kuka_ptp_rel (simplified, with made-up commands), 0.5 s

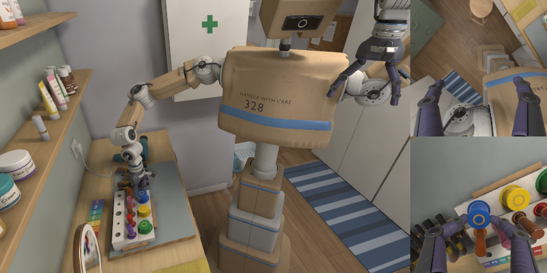R joints 40 64 -65 83 -66 -17 88, 301 -484 866, -1 0 -100, 98 21 -1, 36, tips 0 -26 146, 0 27 146. L joints -2 147 71 125 -74 77 -90, 169 226 1387, 0 0 -100, 0 -100 0, 126, tips 0 75 146, 0 -74 147. Torso joints 651. Base. Camera 844 52 1620, -78 -32 -54, -38 93 -1

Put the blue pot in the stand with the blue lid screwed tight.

R: PTP_REL {A1 -0.63, A2 -0.92, A3 -0.32, A4 -1.64, A5 1.31, A6 -0.07, A7 -1.10}
R: GRIP(21.3)
R: SET_index({index_x 0.0, index_y 1.1, index_z 0.1})
